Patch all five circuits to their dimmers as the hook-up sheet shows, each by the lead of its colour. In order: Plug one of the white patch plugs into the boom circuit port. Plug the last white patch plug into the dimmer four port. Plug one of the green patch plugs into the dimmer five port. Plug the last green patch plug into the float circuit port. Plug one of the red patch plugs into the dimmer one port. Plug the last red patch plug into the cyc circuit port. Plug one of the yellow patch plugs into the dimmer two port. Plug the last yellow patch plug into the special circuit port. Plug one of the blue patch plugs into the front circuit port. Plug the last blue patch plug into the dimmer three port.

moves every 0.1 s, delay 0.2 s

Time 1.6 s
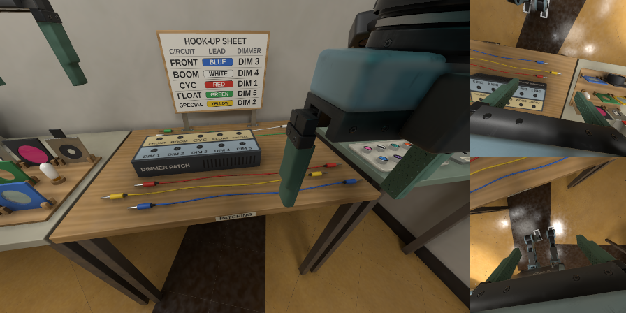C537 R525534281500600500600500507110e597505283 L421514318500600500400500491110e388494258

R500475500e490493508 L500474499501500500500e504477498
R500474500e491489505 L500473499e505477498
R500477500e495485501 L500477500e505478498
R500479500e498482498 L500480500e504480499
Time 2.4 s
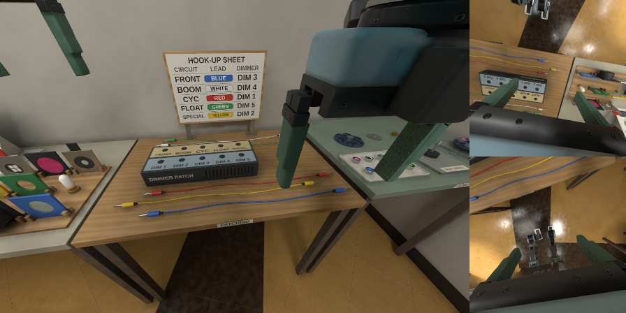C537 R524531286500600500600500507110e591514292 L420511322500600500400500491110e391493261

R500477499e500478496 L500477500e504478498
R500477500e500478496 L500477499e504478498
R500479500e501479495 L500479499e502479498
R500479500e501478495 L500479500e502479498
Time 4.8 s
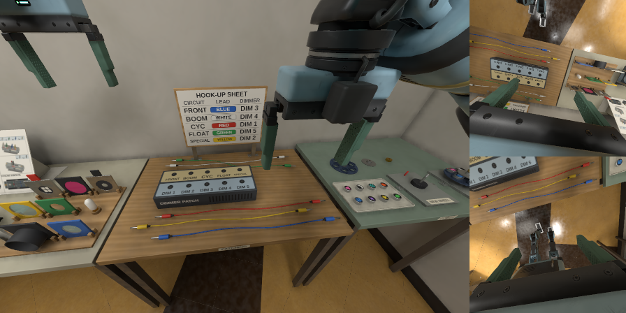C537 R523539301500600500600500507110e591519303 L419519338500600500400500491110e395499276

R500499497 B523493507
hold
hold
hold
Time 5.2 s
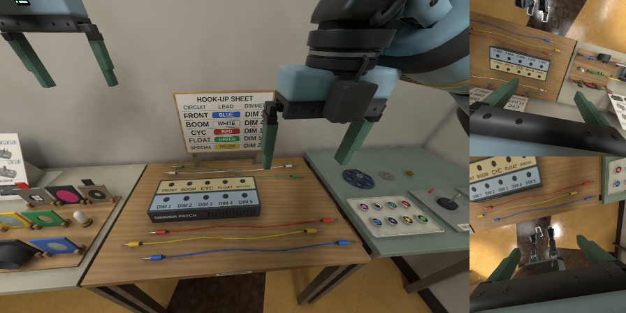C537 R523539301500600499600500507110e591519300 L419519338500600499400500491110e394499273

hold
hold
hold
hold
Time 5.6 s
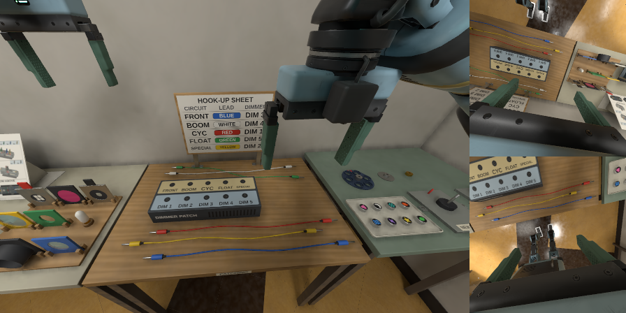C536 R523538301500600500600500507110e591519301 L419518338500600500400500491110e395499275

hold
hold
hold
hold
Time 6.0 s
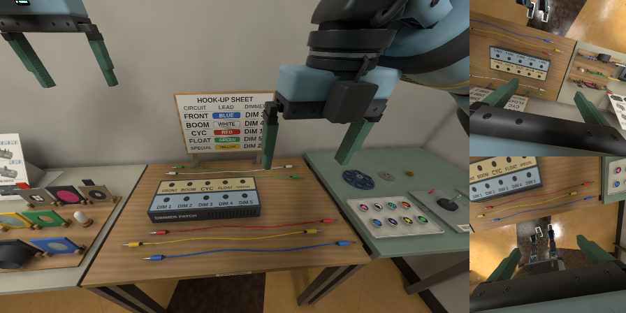C537 R523539301500600500600500507110e591519300 L419519338500600500400500491110e395499274

hold
L501501501500499499500
L503503503501499499500
L504505505502498498500
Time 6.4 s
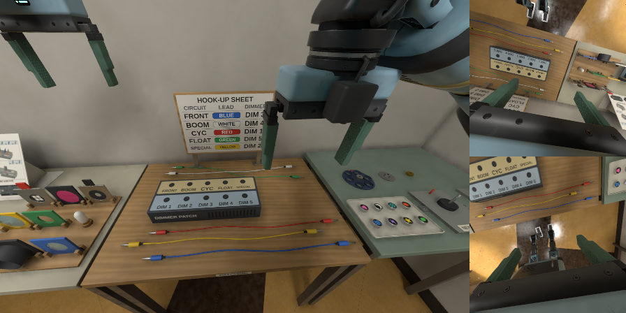C537 R523539301500600500600500507110e591519300 L419519338500600500400500491110e394499274

L505506506502497498500
L507508506502497497500
L509510508502496496500e498502500
L509511509503495495500e497501499
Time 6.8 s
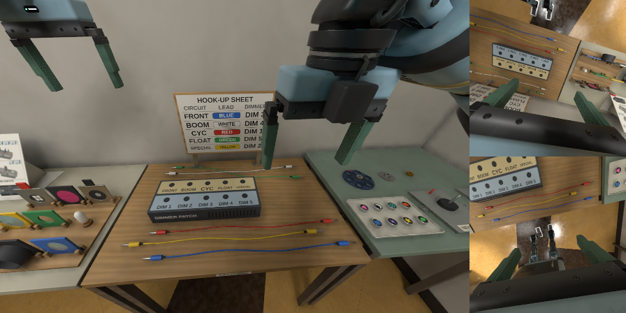C537 R523539301500600500600500507110e591519300 L420520339503600502401503489110e394500274

L511512510503494495500e497503500
L513514511503494494500e497505502
L514514512503493493500e496505500
L515516512503492492500e495506501
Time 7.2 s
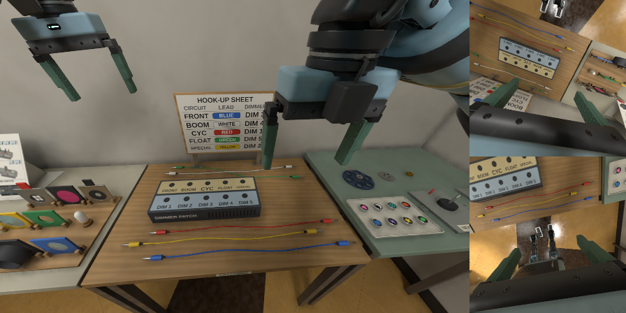C537 R523539301500600500600500507110e591519300 L425526344509599506402510481110e393501275

L517516512503491491500e494508501
L519517511502490489500e494507501
L519519511501489488500e494507501
L521518512501488488500e494508500
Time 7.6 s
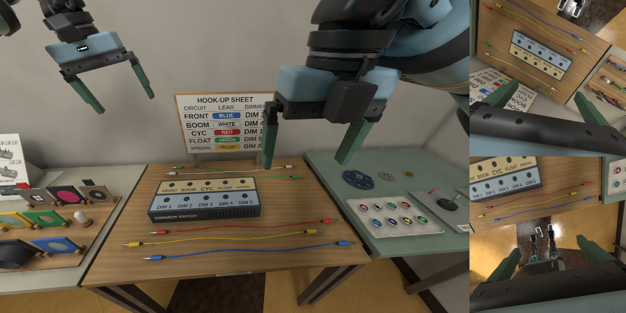C537 R523539301500600500600500507110e591519300 L432533349520597512407523470110e391504275

L522520511501487487500e494509502
L523519510500487485500e493509501
L523518509498486484500e493509500
L523517509497484483500e493509500
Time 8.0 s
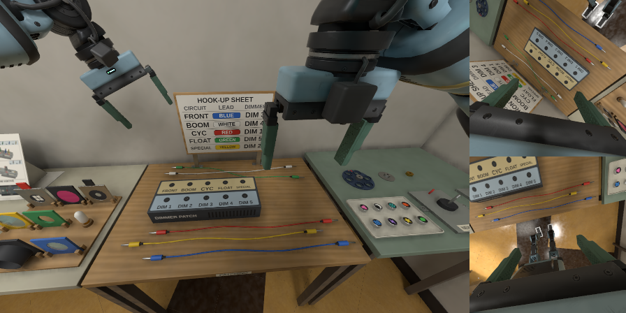C537 R523539301500600500600500507110e591519300 L440540353533593518418537456110e389507276

L523519509496483482500e493511501
L522519508495483481500e492510499
L521517507494482480500e492511500
L520515506492481479500e493510500
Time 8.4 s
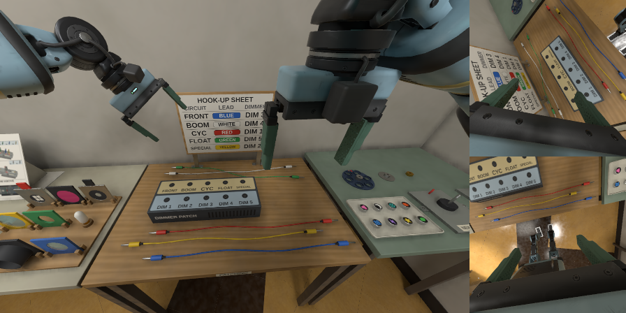C537 R523539301500600500600500507110e591519300 L452549358552582525446554436110e386511277

L518519505490480478500e491513499
L516515505490479477500e491513499
L513517505488479477500e491512499
L510517505487478476500
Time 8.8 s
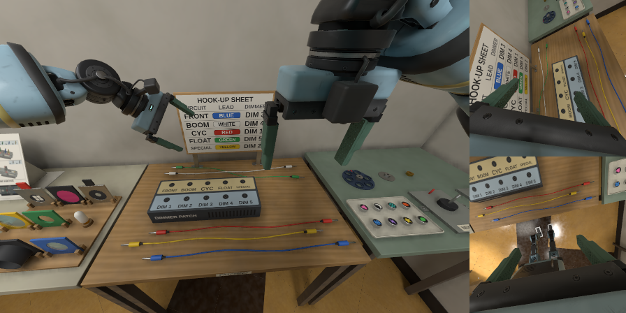C537 R523539301500600500600500507110e591519300 L460557361567566534485556419110e383516277

L507515504486477475500
L502518503485476475500
L498518504484476475500
L495519503484476475500
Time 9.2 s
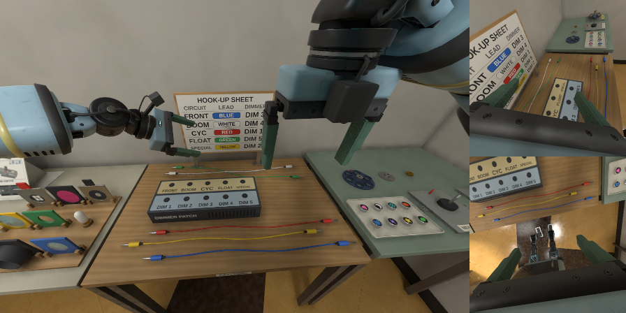C537 R523539301500600500600500507110e591519300 L465565362574549547532535412110e379522276

L492518503485475475500
L491514504487475476500
L492508506490477478500e500506502
L494501508493478480500e505500505
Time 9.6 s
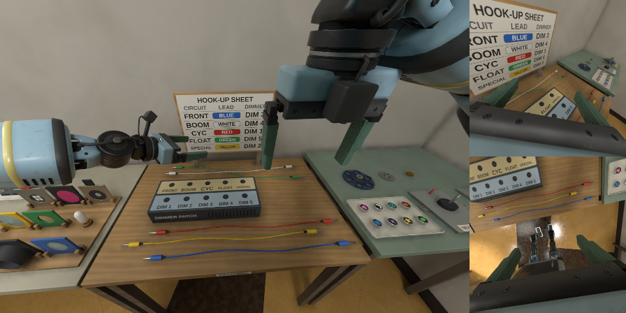C537 R523539301500600500600500507110e591519300 L464572364570536562566501425110e376527275

L497493509497479482500e509498508
L498488510500480484500e512496510
L498482510503481486500e513494510
L498482508503481487500e515494511
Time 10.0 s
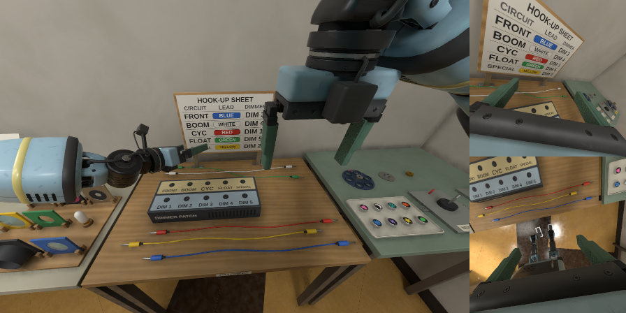C537 R523539301500600500600500507110e591519300 L461574367553523582583464457110e378528277

L496485506503481488500e517495512
L491491505501479489500e519493512
L486504506496477490500e521493513
L483518506491478493500e522495513
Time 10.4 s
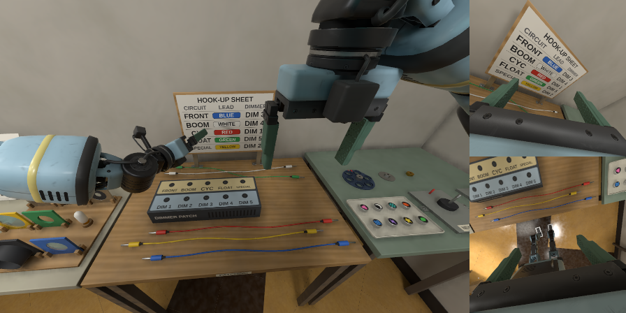C537 R523538301500600500600500507110e591519300 L460567370533512594583449477110e384526282

L482529504486480497500e519497511
L484530501485483499500e517497509
L486534498484485500500e516500509
L488533495483486500500e515500508
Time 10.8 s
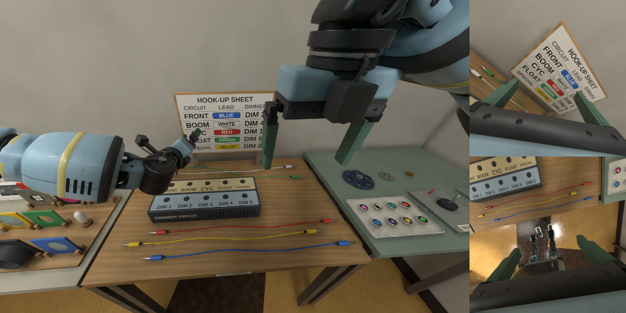C537 R523539301500600500600500507110e591519300 L453571372503518598579439509110e393523287

L489531492483487500500e515499507
L491529489484488500500e516499507
L492527487485488500500e515498506
L494526485485488500500e514500506
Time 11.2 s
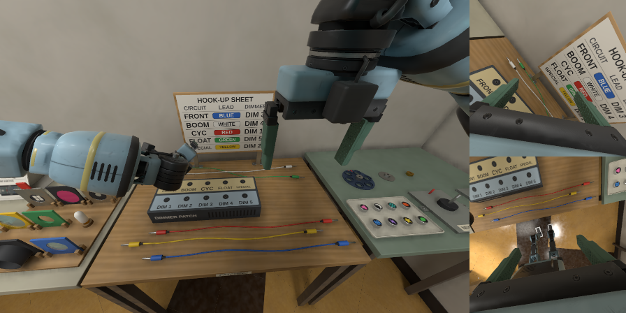C537 R523539301500600500600500507110e591519300 L447587370480545587572446544110e400523291

L496523483485488500500e515500506
L497521481485489499500e513501505
L498518481486490499500e512500504
L498517481487490500500e511501504
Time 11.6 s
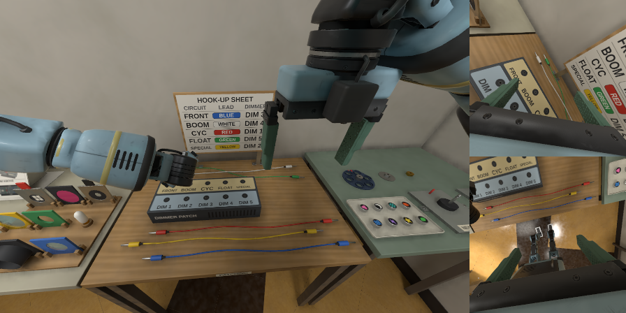C537 R523539301500600500600500507110e591519300 L444598364465563570561459568110e406523293

L496515481488489500500e510502504
L492512481488487500500e507502503
L486507481489485501500
L478504480490483503500
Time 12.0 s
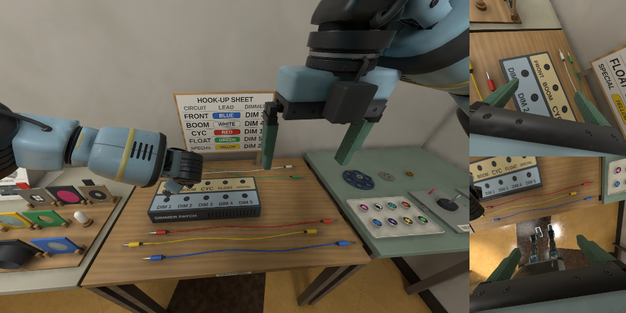C537 R523539301500600500600500507110e591519300 L443606356457574552551472582110e411524295

L473500482492482504500
L472498485494482504500e491507499
L473497487495484505500e489510499
L475496489496487505500e490509499
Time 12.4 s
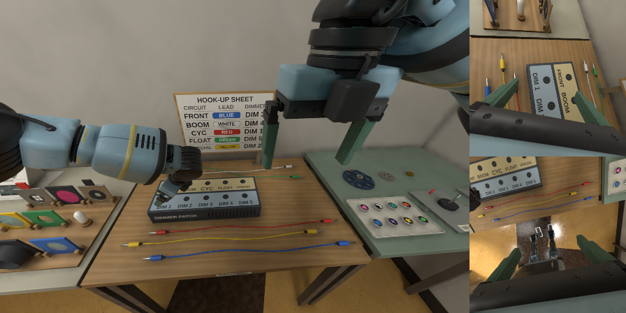C537 R523538301500600500600500507110e591519300 L434608347444579525527489596110e411525295

L478495490497489504500e491505498
L481495491498490504500e493503498
L484496492498491503500e494504499
L487497493498493503500e494504499
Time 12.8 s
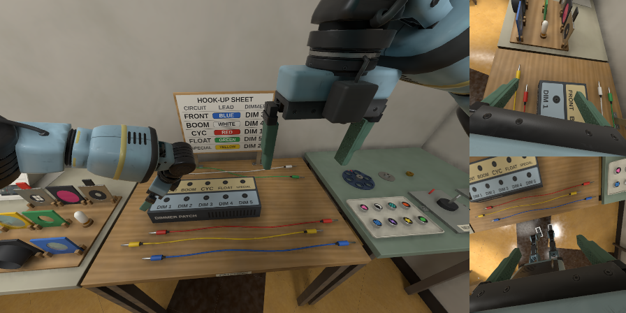C537 R523539301500600500600500507110e591519300 L423606342435576507507496600110e406528295

L489496495498494503500e496503499
L492497496498496502500
L495499497499497501500
L497500498
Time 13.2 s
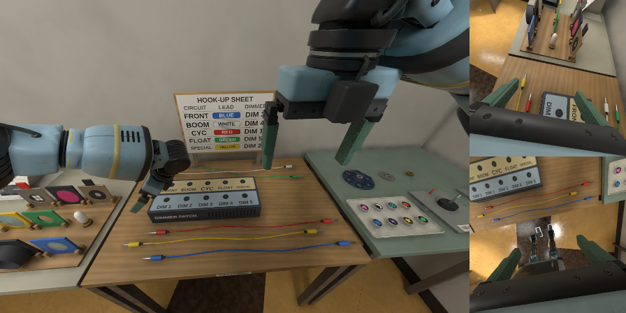C537 R523539301500600500600500507110e591519300 L417604339431573497495499600110e403530294

hold
L500500500
hold
hold
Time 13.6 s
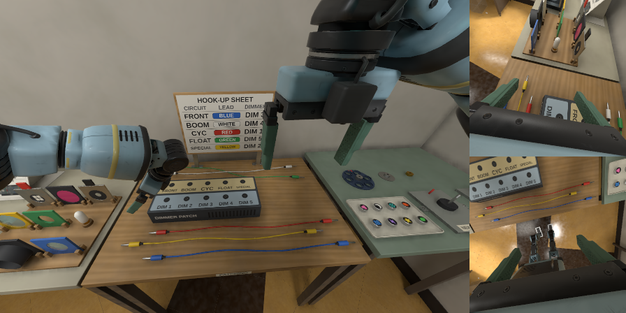C537 R523539301500600500600500507110e591519300 L415604338431572495492500600110e403530294

hold
R499501500
R498502499499501501500
R496503498498502502500
R495504497497503503500
R492506495496503504500e502502500
R490507494494504505500e503501499
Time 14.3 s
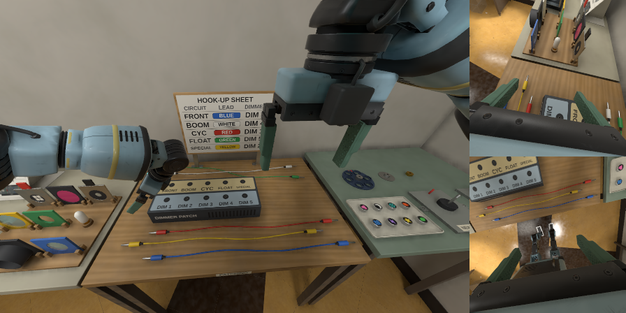C537 R522540301498600498600502506110e591520300 L415604338431572495492500600110e403530294

R489507493493506506500e503504500
R487508492492507507500e504505500
R485509491491508507500e504505500
R484509490490509507500e504505500
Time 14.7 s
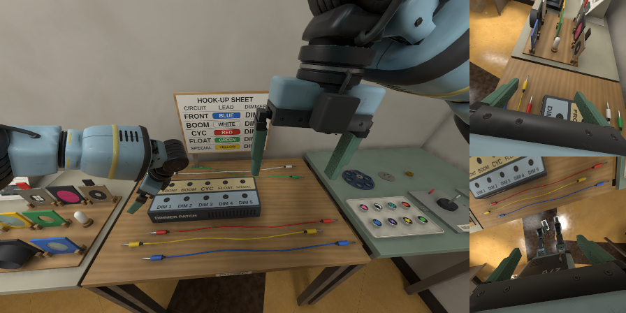C537 R518542298491599491600509499110e592521300 L415604338431572495492500600110e403530294

R482508489488510508500e506507500
R481508488486512509500e505508500
R479506488485513509500e505508500
R478505488483514509500e505509500
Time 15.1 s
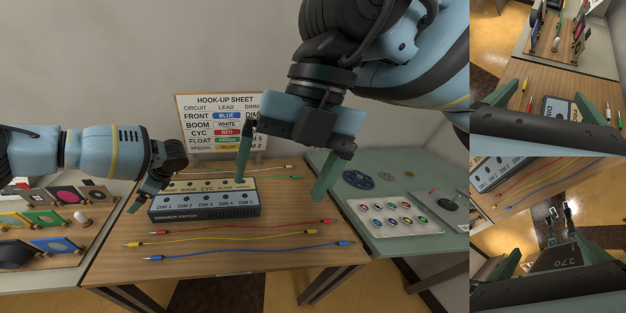C537 R512546294480596480597518485110e594523300 L415604338431572495492500600110e403530294

R478505489481516509500e506511500
R477502490480517508500e508509499
R477500491478518508500e507510499
R476498494476520508500e506511499
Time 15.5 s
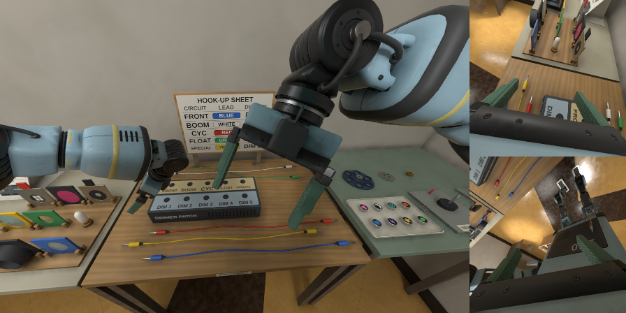C537 R503549289461585464589524461110e596527300 L415604338431572495492500600110e403530294

R477497498474521507500e509512498
R477495502473522506500e508511498
R478495506471523506500e507512498
R479496511470524505500e510512497
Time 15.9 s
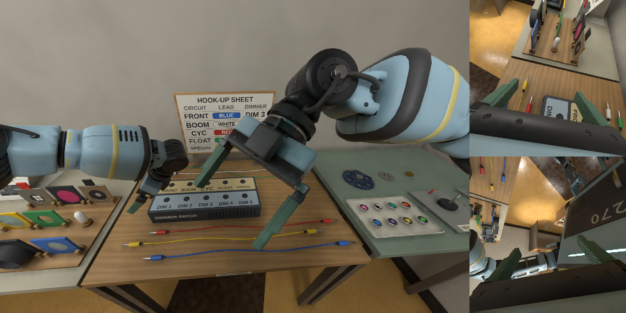C537 R491548286437561451567511427110e599532300 L415604338431572495492500600110e403530294

R481497518469525504500e509511497
R484498523467525504500e508513497
R487502528466526504500e509514496
R491505533466527503500e510511495
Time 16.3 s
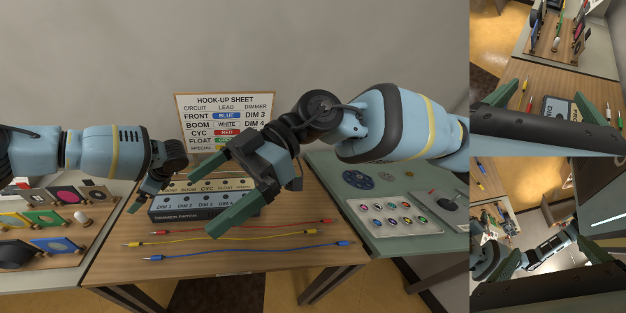C537 R482546291416534457536476410110e602536299 L415604338431572495492500600110e403530294

R495511538465528503500e509511495
R500517541464528503500
R505522544465528502500
R510529546466529502500
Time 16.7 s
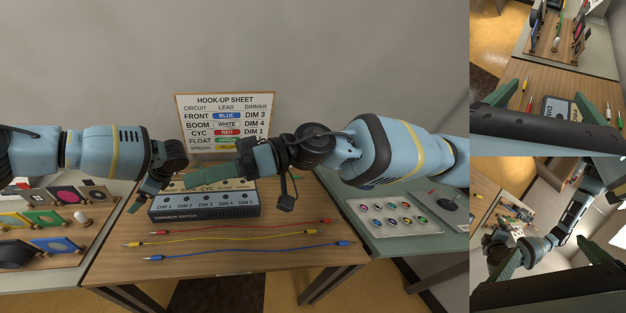C537 R478549305402512483504432427110e606542297 L415604338431572495492500600110e403530294

R514534548468530501500
R518537551472531500500
R523540555476532498500
R528543557479533494500e495497504
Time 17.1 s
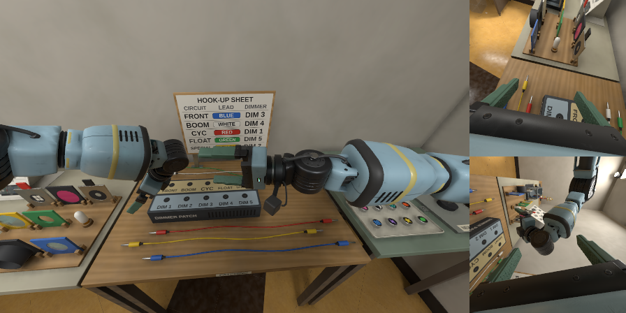C537 R481560322402509517486406468110e609547295 L415604338431572495492500600110e403530294

R532544556483532490500e490493507
R538544553486531486500e488491508
R543542547487530483500e486490509
R547541538488529481500e485489509
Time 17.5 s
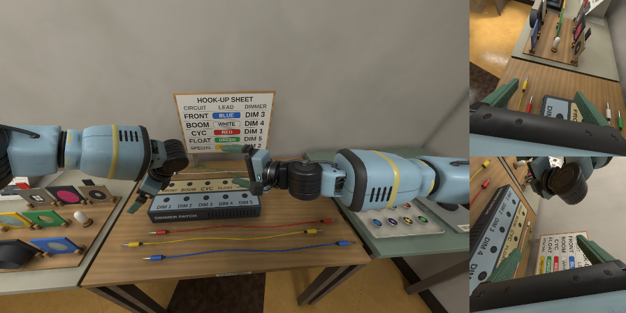C537 R494580349425530559475405517110e608546296 L415604338431572495492500600110e403530294

R550537529488526480500e486489508
R552532521487524479500
R553528512487523479500
R551521504487521479500
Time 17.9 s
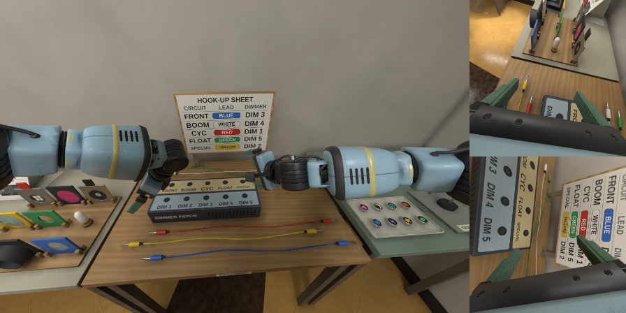C537 R515599366466558574465419548110e602542300 L415604338431572495492500600110e403530294

R549516498487520480500
R546511493487518481500e485489506
R542506489486516482500e486487505
R537501487487515483500e487489504
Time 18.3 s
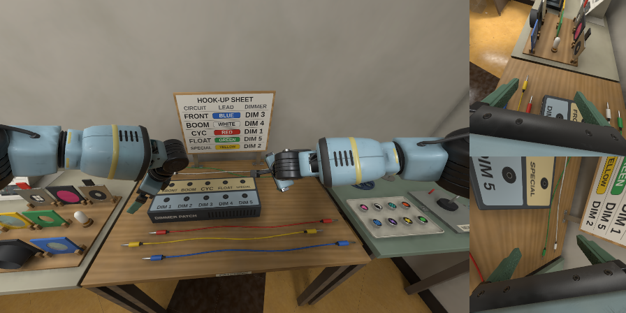C537 R535609368506575566464440571110e597539302 L415604338431572495492500600110e403530294

R533498485487514485500e488492504
R529495484488512487500e490492503
R524494484489511488500e492493502
R520492485490510489500e491493502
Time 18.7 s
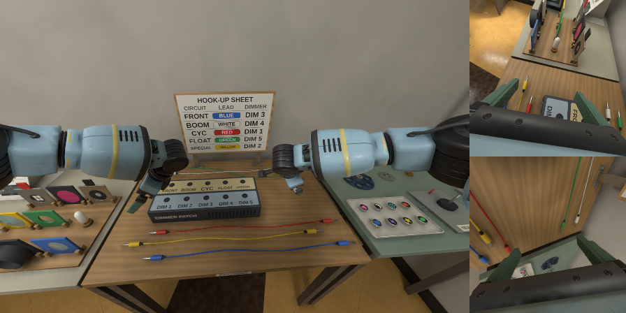C537 R555611362543580541473468591110e592534304 L415604338431572495492500600110e403530294

R517493485490508490500e492495502
R514492487491507492500e494495501
R511492489492506494500e495496501
R508493491494505495500e495496501
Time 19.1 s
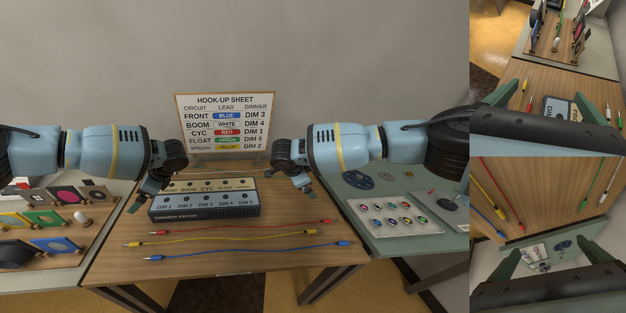C537 R565608355561577520483487598110e588531305 L415604338431572495492500600110e403530294

R506495492496504496500
R504495495497503497500
R503497497498502498500
hold
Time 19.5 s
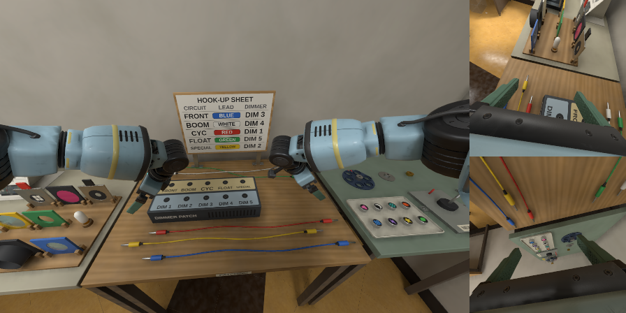C537 R569605350568573508490498600110e587530305 L415604338431572495492500600110e403530294

hold
hold
B506500500
B518500500
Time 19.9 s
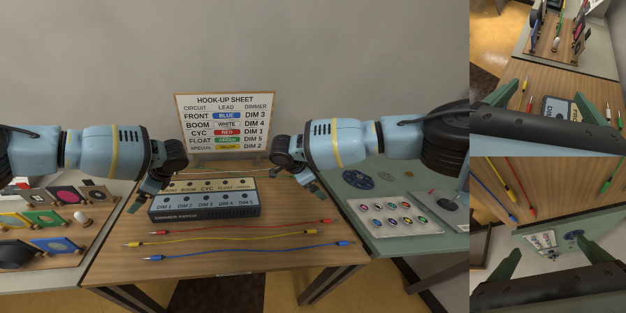C537 R569604350569572506492500600110e586530305 L415604338431572495492500600110e403530294

B533500500
B545500500
B554500500
B558500500
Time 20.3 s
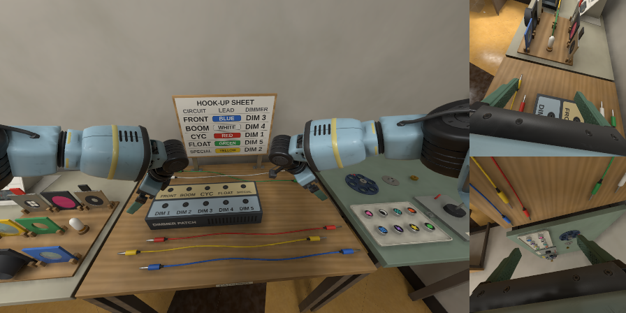C536 R569604350569572506492499600110e586530304 L415604338431572495493499600110e403530292

B558500500
B553500500
B545500500
L500499498 B533500500
